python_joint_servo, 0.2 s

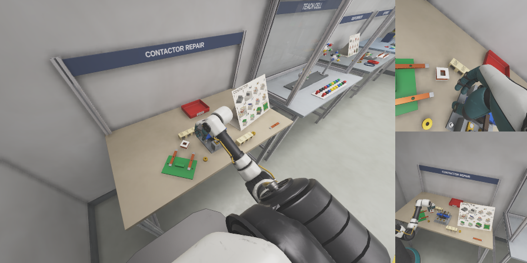R joints 11 29 113 33 -85 9, 472 -321 154, -4 8 -100, 99 10 -3, 22, tips 15 28 124, 24 65 126, 6 65 125, -10 41 66, -21 39 60. Torso joints 455. Base. Head -32 46. Camera 60 -47 709, 59 -36 -72, -52 -85 0
arm.servo_j([0.184, 0.509, 1.979, 0.579, -1.484, 0.152])
arm.gripper.move(0.022)
arm.move_thumb(0.015, 0.028, 0.124)
arm.move_index(0.024, 0.065, 0.126)
arm.move_middle(0.006, 0.065, 0.125)
arm.move_ring(-0.010, 0.041, 0.066)
arm.move_little(-0.021, 0.039, 0.060)
torso.move(0.455)
base.move(0.000, 0.000, 0.000)
head.move(-0.550, 0.801)

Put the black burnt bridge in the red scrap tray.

arm.servo_j([0.178, 0.484, 1.977, 0.443, -1.490, 0.284])
arm.move_ring(-0.010, 0.041, 0.065)
arm.move_little(-0.022, 0.039, 0.060)
